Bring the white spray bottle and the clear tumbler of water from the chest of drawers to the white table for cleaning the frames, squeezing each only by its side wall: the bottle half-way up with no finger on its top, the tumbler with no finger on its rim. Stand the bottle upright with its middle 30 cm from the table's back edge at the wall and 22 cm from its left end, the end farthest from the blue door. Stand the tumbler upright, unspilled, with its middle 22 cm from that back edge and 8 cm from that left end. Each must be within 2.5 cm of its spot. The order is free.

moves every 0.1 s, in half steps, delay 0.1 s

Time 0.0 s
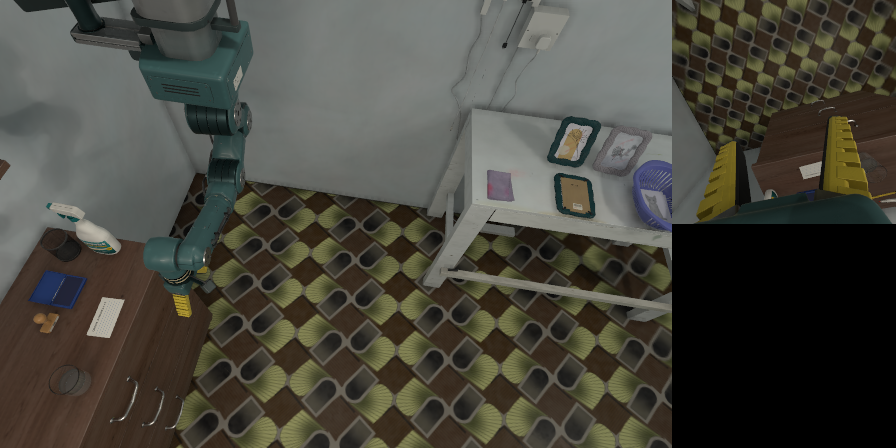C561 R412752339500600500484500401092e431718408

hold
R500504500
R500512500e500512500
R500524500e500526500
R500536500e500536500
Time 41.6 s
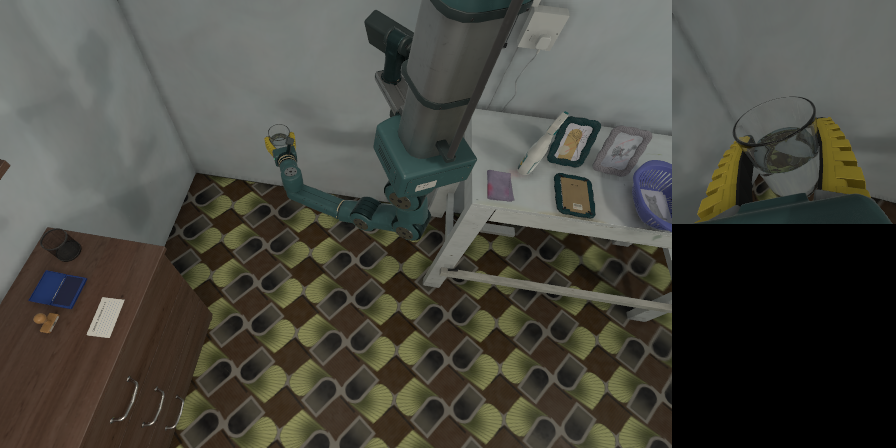C561 R460786508476517596597500524073e531771413

B479451421
B482453422
B485455423
B490457425
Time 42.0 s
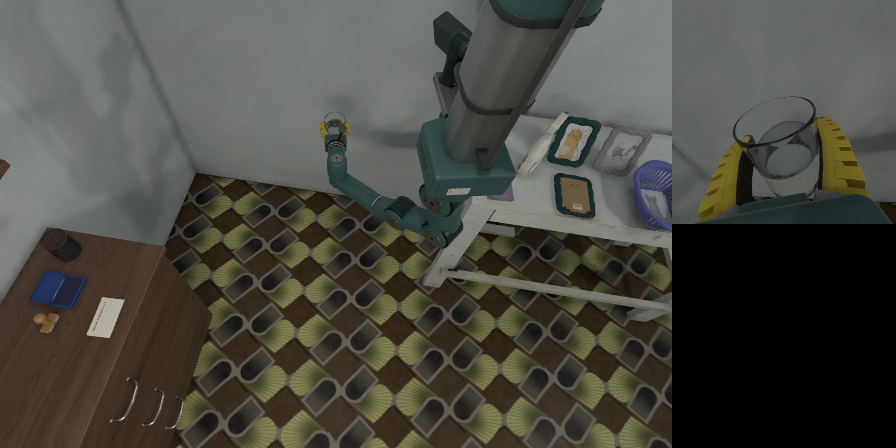C561 R512786524500517599600500500073e559771414

B493459428
B495462430
B498466433
B500469435
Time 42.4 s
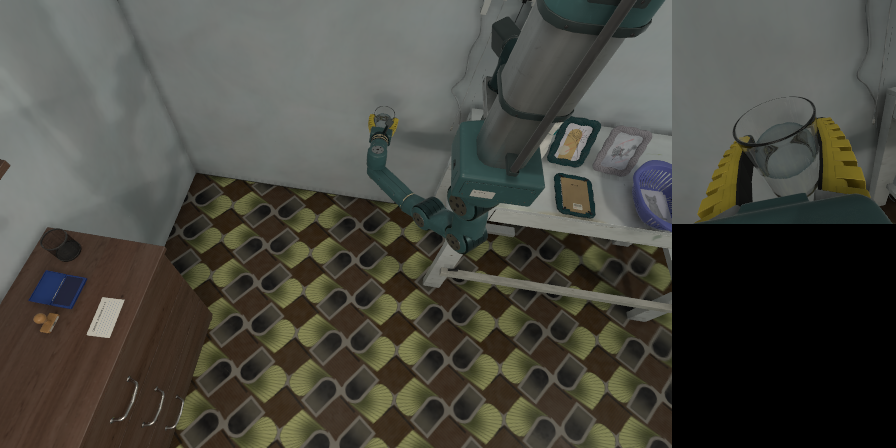C561 R560786533522517596598500478073e581771414

B501472438
B502475441
B503478443
B504481446
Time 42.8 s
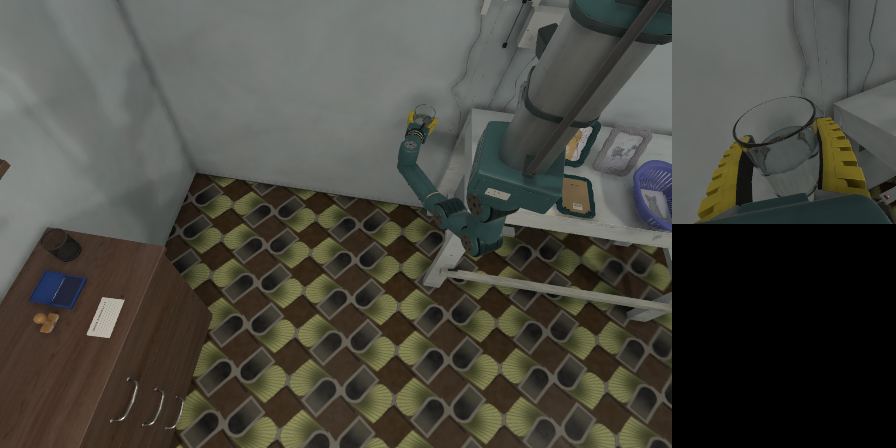C561 R598786535539517590592500460073e598771414

B504484450
B503486454
B503488457
B504491460
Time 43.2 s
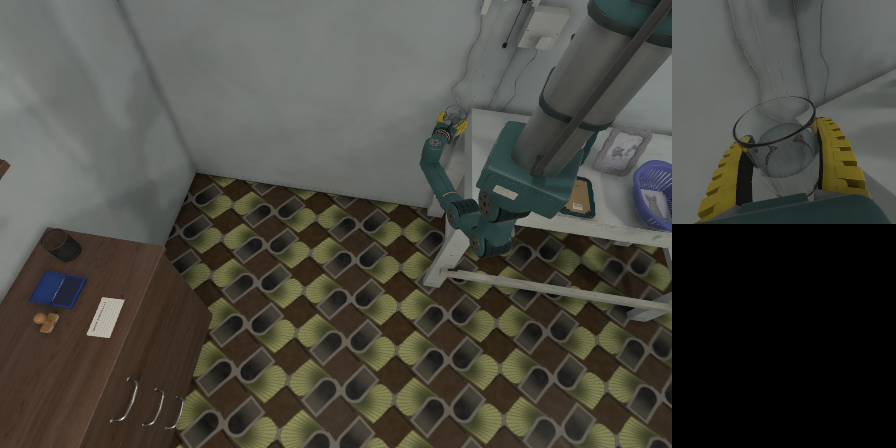C561 R627786534552517583585500447073e609771414

B504492463
B503493467
B502495471
B502496475
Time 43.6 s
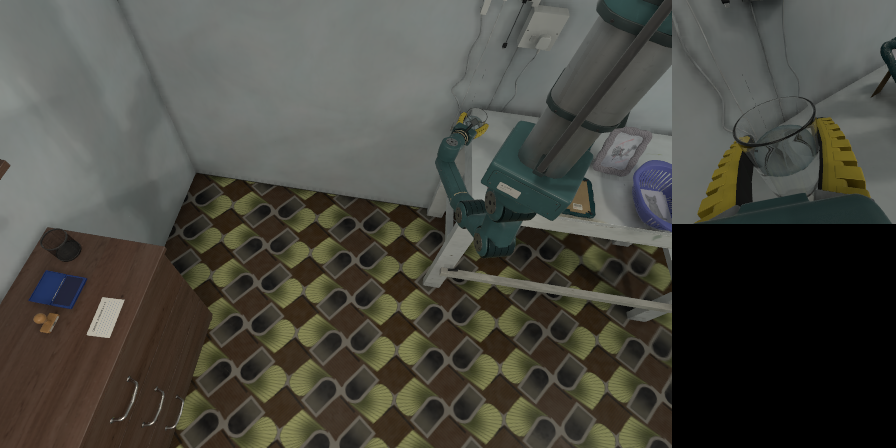C561 R647786531561517577578500438073e616771414

B502497479
B501497483
B501498487
B501499491
